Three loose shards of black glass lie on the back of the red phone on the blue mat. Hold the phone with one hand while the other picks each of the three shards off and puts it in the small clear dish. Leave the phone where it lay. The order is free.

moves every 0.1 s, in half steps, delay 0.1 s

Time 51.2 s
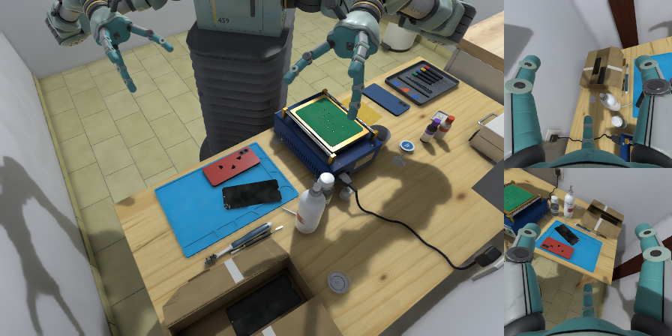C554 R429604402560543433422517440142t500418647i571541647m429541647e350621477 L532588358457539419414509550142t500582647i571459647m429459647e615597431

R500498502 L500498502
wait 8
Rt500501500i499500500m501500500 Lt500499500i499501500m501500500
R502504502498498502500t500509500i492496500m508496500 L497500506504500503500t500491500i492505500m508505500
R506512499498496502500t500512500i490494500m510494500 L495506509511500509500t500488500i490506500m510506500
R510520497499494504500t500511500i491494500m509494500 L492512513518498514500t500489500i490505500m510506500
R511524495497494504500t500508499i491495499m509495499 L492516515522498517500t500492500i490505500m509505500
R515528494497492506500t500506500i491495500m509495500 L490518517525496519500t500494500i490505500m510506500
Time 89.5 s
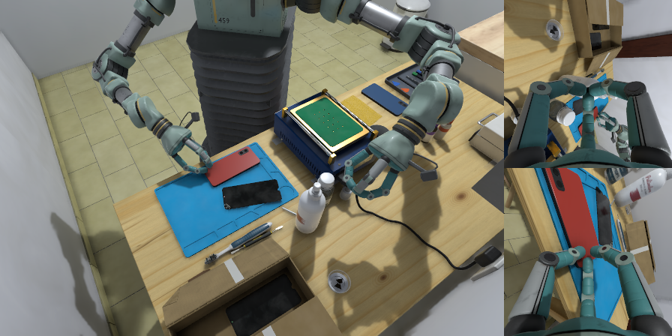C554 R461677382575547454473458413010t500487647i511506647m489506647e374654465 L551640332439561449471423443006t500510633i510494632m491495633e612612428

L499580411505490479500
L487582415507488477500
L476586420509486475500
L469588427511484474500
L466588436511482474500
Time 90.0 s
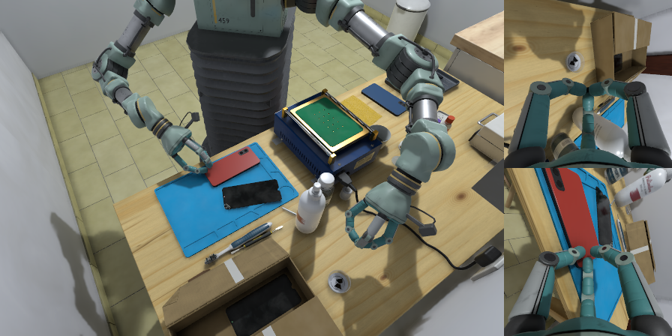C554 R461677382575547454473458413010t500487647i511506647m489506647e374654465 L552659311453571448464431437006t500510633i510494632m491495633e593617411

L467576448509484477500
L473562465508486481500
L484538482504490485500
hold
Rm489498502
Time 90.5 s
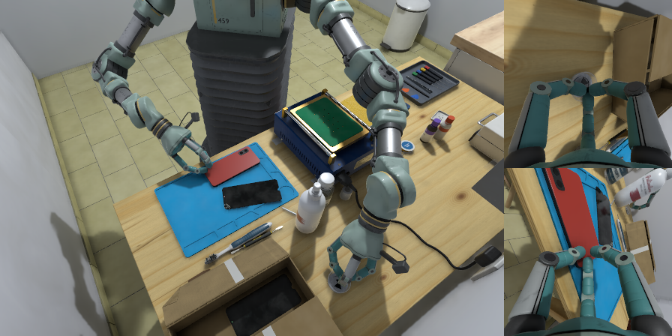C554 R460677382575547454473458413010t500487647i511506647m489506647e374654465 L546677300471581450462442428006t500510633i510494632m491495633e571620399

hold
Rm489498502
hold
Rm489498503
hold
L495496505
hold
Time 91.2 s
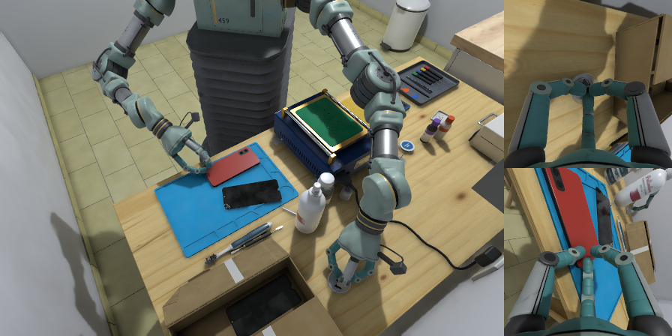C554 R461677382575547454473458413010t500487647i511506647m489507646e374654465 L546678300473582449461442428006t500510633i510494632m491495633e570620399

hold
hold
Lt500498499i496502498m504502497
Lt500499499i499501499m501501499
Lt500501500i501500500m499500500
Lt500502500i502499500m498499500
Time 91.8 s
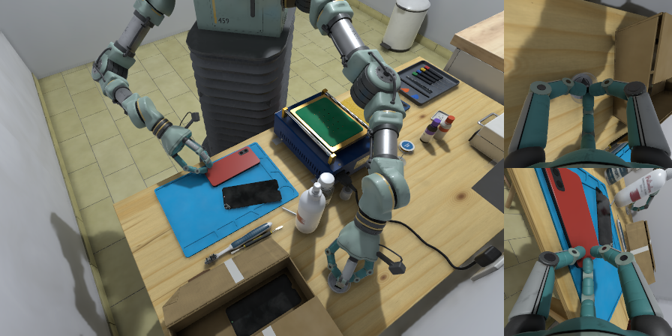C554 R461677382575547454473458413010t500487647i511506647m489507646e374654465 L546678300472582449461442428006t500511633i510494632m491495633e570620399

Lt500504500i503498500m497498500
Lt500506500i504497500m495496500
Rm489498504
Lm497498500
hold
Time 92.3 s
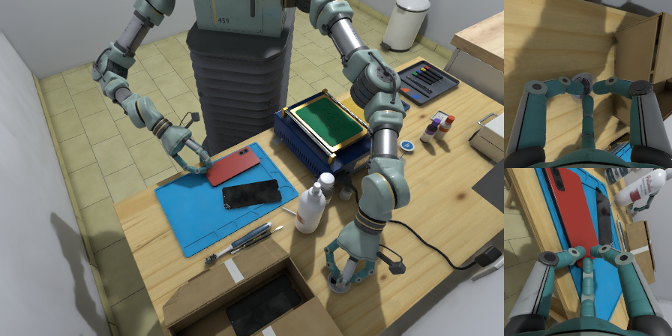C554 R461677382575547454473458413010t500487647i511506647m489506647e374654465 L546678300472582449461442428017t500517633i514492632m486492633e570620399

Rm489498503
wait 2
R501496504t500492500i507505500m481503502 L505472507497504506500t500508500i507496500m493496500
R499486504504500499500t500484500i514509500m472508501 L514446512496508513500t500515501i514492502m486492502
R497474504508498501500t500477500i520512500m462514498 L529414519490512519500t500517505i517490507m483490507
R493466505510498501500m464515497 L536398526487512522500t500513506
R495458505512498502500m478511497 L540390533480510521500
